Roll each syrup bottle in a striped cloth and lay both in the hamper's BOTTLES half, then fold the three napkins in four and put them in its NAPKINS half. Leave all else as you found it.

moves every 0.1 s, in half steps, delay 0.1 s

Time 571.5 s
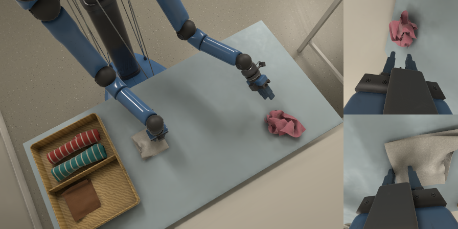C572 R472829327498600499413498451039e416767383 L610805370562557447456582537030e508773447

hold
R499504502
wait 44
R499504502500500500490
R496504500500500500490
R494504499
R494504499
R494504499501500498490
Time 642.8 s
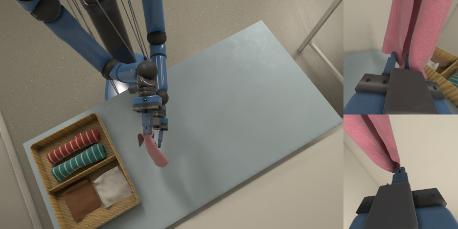C572 R473724304503514401597474499002e421769393 L472789306490503401400500510028e472781444

hold
L501500503500500500495
L501500507500500500490
L502500510
L503500508
hold
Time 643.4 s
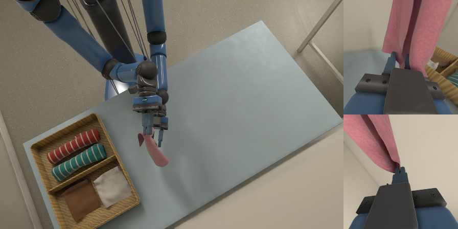C572 R473724304503514401597474499002e421769393 L472789307490504401400500510028e472782445

L499500502
hold
L500500500500500500493
hold
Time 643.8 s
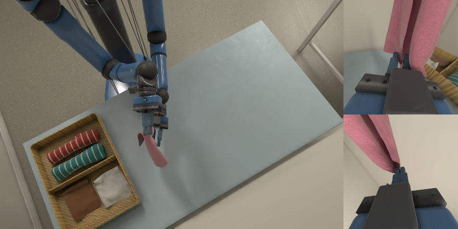C572 R473724304503514401597474499002e421769393 L472789307490503401400500510018e472782445

hold
hold
L499498502500500500494
L499498502500500500494
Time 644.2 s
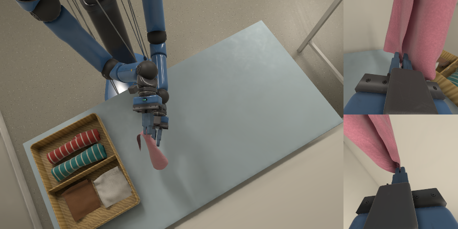C572 R473724304503514401597474499002e421769393 L473789307491503401400500509012e472782445

L500500500500500500506
L500500500
L500500500500500500495
hold
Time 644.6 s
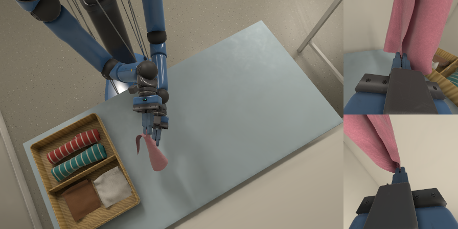C572 R473724304503514401597474499002e421769393 L473789307491503401400500509006e472782445

hold
hold
hold
hold
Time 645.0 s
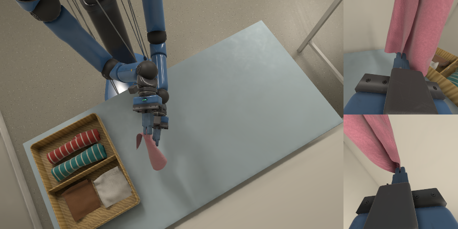C572 R473724304503514401597474499002e421769393 L473790307490504401400500510001e472782445

hold
hold
R496500500504502493500 L506490505504500491500
R491502500508502488500 L514480512508502484500
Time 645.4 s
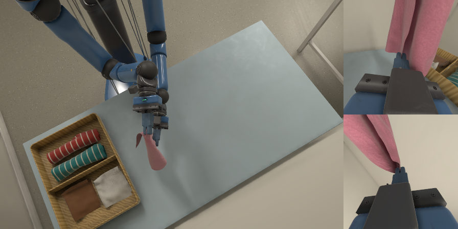C572 R473724304503514401597474499002e421769393 L473789307490504401400500510001e472782445

R485504499513502484500 L523470516513502479500
R483506498514502480500 L530464520514500476500
R481506497513502479500 L534462522513500473500
R480506499513502479500 L531464522513500473500
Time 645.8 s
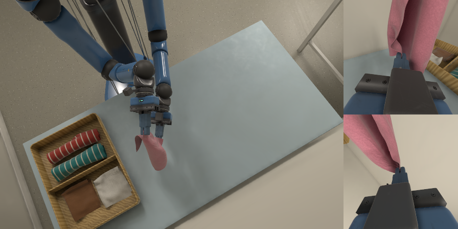C572 R470725304503522402593463495002e421769392 L477784311491514401402514511001e473783448

R479508501514502480500 L529466523513500473500
R479510503514502480500 L528468525513500473500
R478512504513502479500 L529470528515500474500
R477516506513500478500 L526468529515500474500
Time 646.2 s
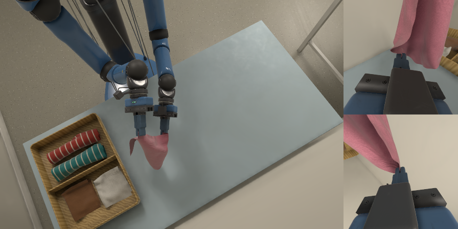C572 R466726304506531405586450489002e420769390 L484776316494525403406532514001e474783448

R476518508515500479500 L526468529514500471500
R473518509514502480500 L525468530514502471500
R473518509514502480500 L524468532515502474500
R475520510515502479500 L524470532515500474500
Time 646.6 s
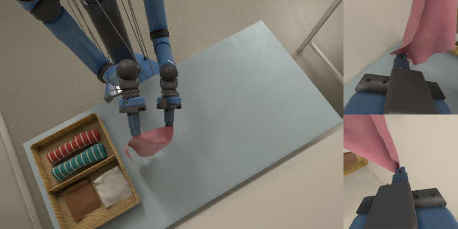C572 R461730305511539409577438483002e416771389 L490769323501537407415549519001e475783448

R476520512515502479500 L524472532515500474500
R474520512513502479500 L521472533515500474500
R476522512513502479500 L519476534513500473500
R476522517514502480500 L514480534513500473500
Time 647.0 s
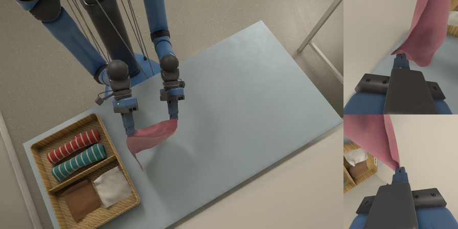C572 R454736308518547414564428474002e410774389 L496762331510548413428564527001e476782445

R477526524515502479500 L510484538516502472500
R476530530515502479500 L503486542516502472500
R473534536515502479500 L498486548516500472500
R471536539513502478500 L497488555514500471500
